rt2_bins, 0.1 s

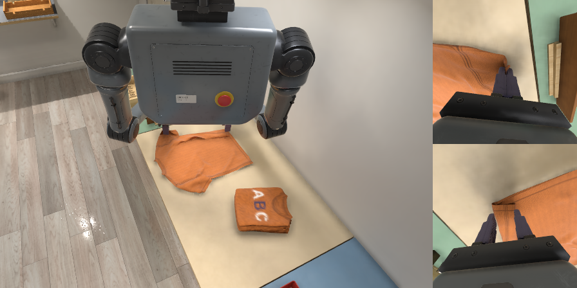R 430 -137 859, -1 0 -100, -98 -22 1, 40. L 424 169 827, 0 0 -100, 100 -8 0, 4. Base. Camera -685 13 1861, 70 -7 -71, -5 -100 5

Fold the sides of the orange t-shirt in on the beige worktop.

0 128 128 121 127 127 126 148 128 128 128 128 128 128 252 128 128 128
